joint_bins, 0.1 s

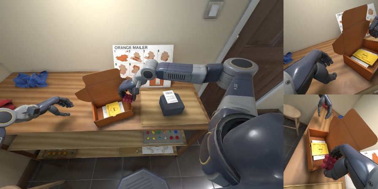R joints 47 89 -97 97 87 -47 0, 506 -101 929, 0 0 -100, 63 77 -1, 49, tips 16 15 124, 21 78 125, 4 80 125, -12 81 122, -27 75 109. L joints 64 55 -72 88 81 -59 -5, 550 214 918, 1 -44 -90, -93 33 -17, 33, tips 15 -23 124, 21 -70 125, 4 -70 126, -12 -71 122, -27 -73 109. Torso joints 555. Base. Head -21 49. Camera 107 -28 1413, 61 -24 -75, -36 -93 0

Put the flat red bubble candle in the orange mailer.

113 124 131 118 134 125 112 93 128 128 128 128 128 128 128 128 128 128 128 128 128 128 128 128 128 128 128 128 128 128 85 128 128 128 128 128 128 128 128 128 128 128 128 128 128 128 129 128 128 128 128 128
